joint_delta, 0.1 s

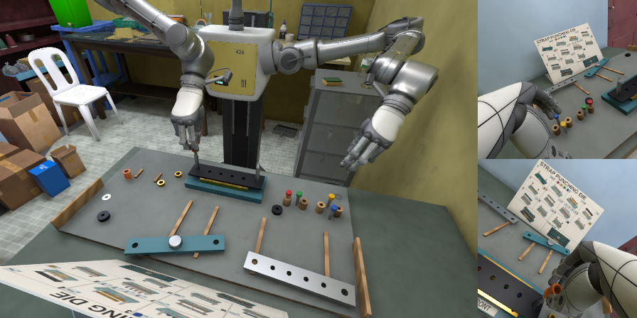R joints 120 36 -102 94 -96 62 -94, 612 43 151, 0 1 -100, 100 0 0, 13, tips 16 34 134, 25 62 135, 7 64 135, -11 47 60. L joints 4 107 -4 114 115 -40 16, 550 460 152, 0 -34 -94, -99 16 -6, 65, tips 12 -10 134, 26 -91 136, 7 -91 135, -10 -43 71. Torso joints 620. Base. Camera 1085 298 517, -75 -20 -63, -27 96 2

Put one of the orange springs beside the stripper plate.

R495497497500493496505487t500514496i499495499m499490495r500500500 L500500500500500500500501t500500500i500499500m500500500r500500500 B500500500
